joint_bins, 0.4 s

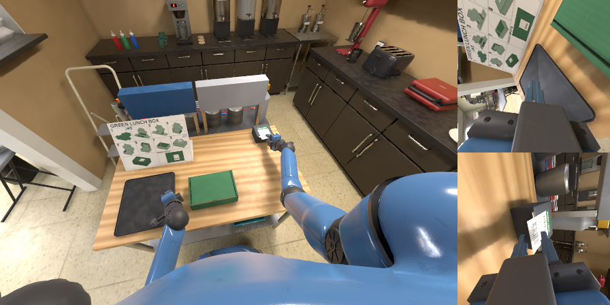R joints 24 27 55 47 -35 -146, 738 -405 86, 86 7 -50, 50 4 87, 30. L joints -22 -23 125 -42 -65 -38, 442 215 137, 74 35 -57, -52 -24 -82, 0. Torso joints 738. Base. Camera 104 -15 836, 60 -12 -79, -19 -98 0

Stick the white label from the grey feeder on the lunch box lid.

127 134 115 135 134 120 82 128 128 128 128 128 128 0 128 128 128 128
